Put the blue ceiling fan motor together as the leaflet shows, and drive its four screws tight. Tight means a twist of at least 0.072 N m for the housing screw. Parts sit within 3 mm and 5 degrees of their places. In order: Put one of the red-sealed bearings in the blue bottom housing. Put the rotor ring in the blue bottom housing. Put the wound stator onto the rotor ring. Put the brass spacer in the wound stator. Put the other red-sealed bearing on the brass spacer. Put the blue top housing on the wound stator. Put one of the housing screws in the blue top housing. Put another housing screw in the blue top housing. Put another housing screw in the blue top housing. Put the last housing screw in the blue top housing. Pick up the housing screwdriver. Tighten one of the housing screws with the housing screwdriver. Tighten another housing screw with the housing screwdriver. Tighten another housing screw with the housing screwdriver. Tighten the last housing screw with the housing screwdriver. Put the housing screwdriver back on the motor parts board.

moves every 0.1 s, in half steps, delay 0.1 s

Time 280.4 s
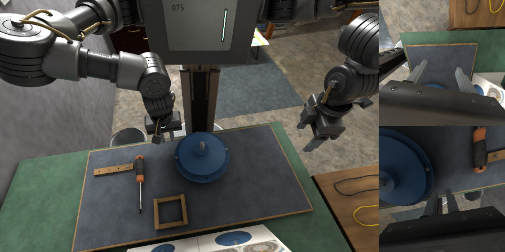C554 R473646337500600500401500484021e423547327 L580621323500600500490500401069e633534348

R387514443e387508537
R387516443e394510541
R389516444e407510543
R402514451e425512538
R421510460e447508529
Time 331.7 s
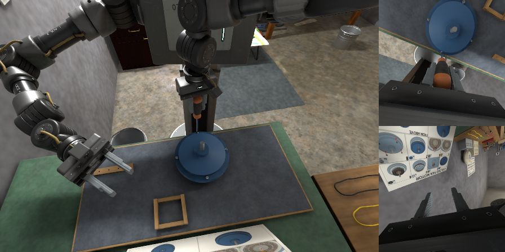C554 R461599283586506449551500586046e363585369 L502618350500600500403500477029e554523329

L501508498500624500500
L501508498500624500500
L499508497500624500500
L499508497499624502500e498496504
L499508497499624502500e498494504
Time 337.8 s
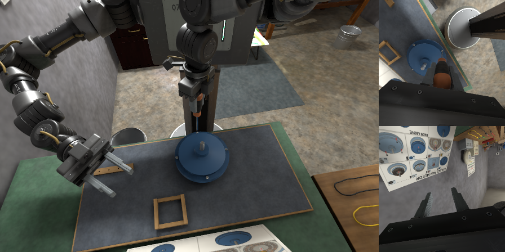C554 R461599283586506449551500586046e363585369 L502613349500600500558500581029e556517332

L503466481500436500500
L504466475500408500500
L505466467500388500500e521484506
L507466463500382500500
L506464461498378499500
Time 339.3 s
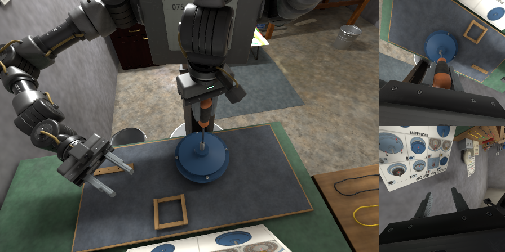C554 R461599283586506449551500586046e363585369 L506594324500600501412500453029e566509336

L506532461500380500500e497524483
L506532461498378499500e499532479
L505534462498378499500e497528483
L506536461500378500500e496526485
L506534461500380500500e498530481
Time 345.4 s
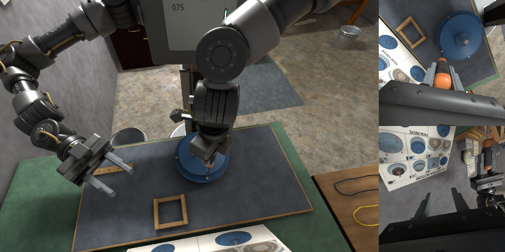C554 R461599283586506449551500586046e363585369 L510615305500600500553500585029e560516332

L500498500498378499500e509520487
L501500503500376500500
L501500503500376500500
L502500501500376500500
L500500500500378500500e505520489
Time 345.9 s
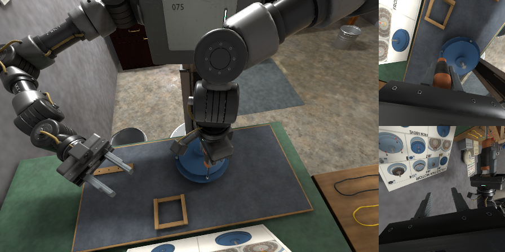C554 R461599283586506449551500586046e363585369 L510616305500600500455500589029e563522328

L499500502500378500500
L499500502500378500500
L499498502500376500500
L500500500500378500500e501506498
L500500500500378500500
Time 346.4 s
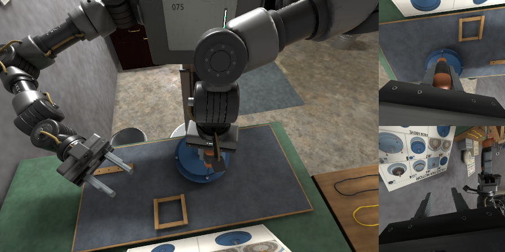C554 R461599283586506449551500586046e363585369 L510615305500600500400500508029e565527325

L500500500500378500500e497496501
L499498502500376500500e500500500
L500498500500376500500e500500500
L502500501500376500500e500500500
L500500500502378501500
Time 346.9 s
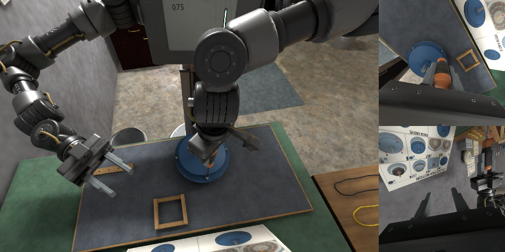C554 R461599283586506449551500586046e363585369 L509616305500600500441500419029e565528325

L500500500502378501500e499496502
L500500500500386500500
L500498500500422500500
L499498502500464500500
hold
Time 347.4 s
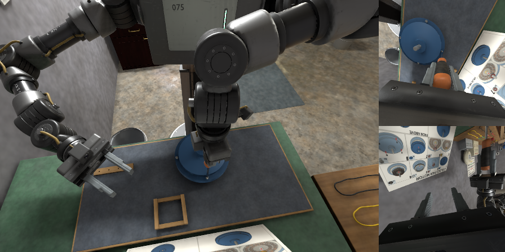C554 R461599283586506449551500586046e363585369 L509616305500600500529500404029e566528325

L502500501
hold
L502502501
L502506501
L502510501
L502512501
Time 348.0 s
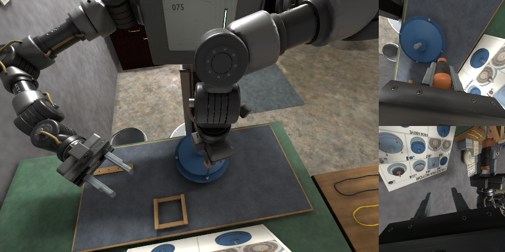C554 R461599283586506449551500586046e363585369 L510616305500600500533500406029e566529325

L502510501500514500500e497498501
L502508501500536500500e494492504
L502508501500566500500e493488505
L502508501501594498500e487486507
L500508500501616498500e487482509
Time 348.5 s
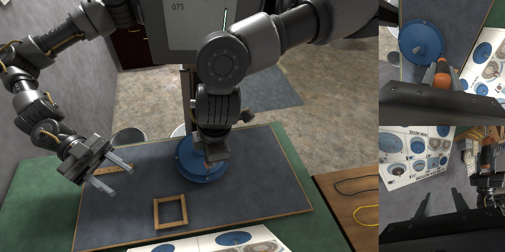C554 R461599284586506449551500586046e363585369 L510617305499600500513500401029e566528325

L502508501501622498500e486480511
L502508501501624498500e487478512
L503508499501624498500e485478512
L503508499501626498500e482478513
L503508499501626498500e482478513
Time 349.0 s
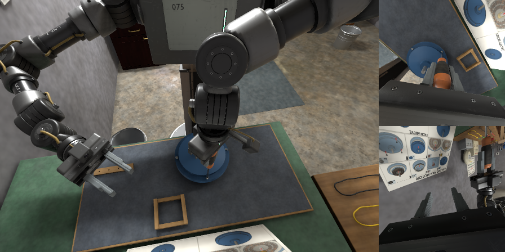C554 R461599283586506449551500586046e363585369 L510617305499600500425500434029e563522328

L503508499499624497500e479478514
L503508499499624497500e479478514
L503508499499624497500e478480516
L503508499499624497500e487490509
L501508498501626498500e488494505
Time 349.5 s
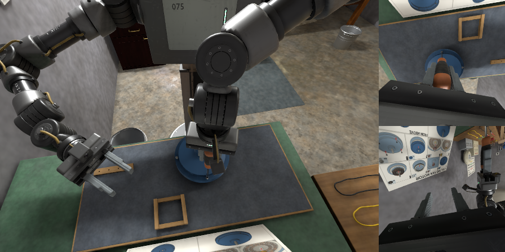C554 R461599283586506449551500586046e363585369 L510617305500600500405500530029e559516332

L501508498501626498500e494502499
L501508498500626500500e496500500
L503508499498624499500e502506496
L503508499500624500500e497500501
L501508498500624500500e499504497
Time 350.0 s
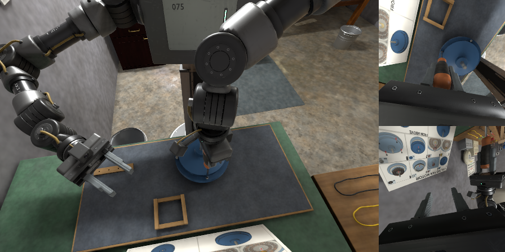C554 R461599283586506449551500586046e363585369 L510617305500600500477500597029e558515332

L501510498500624500500e496500500
L500510500498626499500e499506497
L500510500500624500500
L501510498500624500500
L501504498500600500500
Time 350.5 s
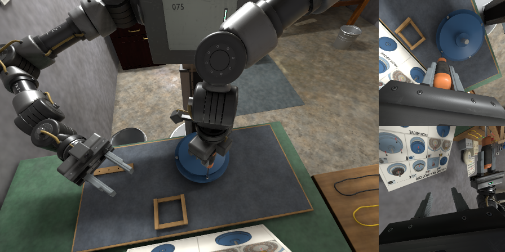C554 R461599284586506449551500586046e363585369 L510617305500600499571500571029e558515333

L500494500500558500500
L500490500500508500500
L501490498500468500500
L503494499500434500500
L500498500500406500500
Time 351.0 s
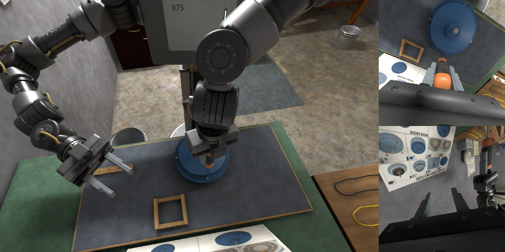C554 R461599283586506449551499586046e363585369 L510616305500600500591500541029e557513335

L500500500500386500500
L500500500500378500500
L500500500500378500500
L500500500500378500500
L502500501500378500500e509520487
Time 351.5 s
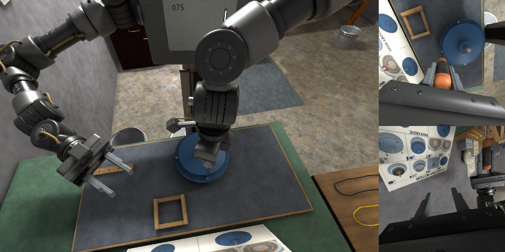C554 R461599283586506449551500586046e363585369 L510616305500600500524500597029e561518331

L502500501500378500500
L502500501498376499500
L500500500500378500500
L500498500500376500500e506516492
L500498500500378500500
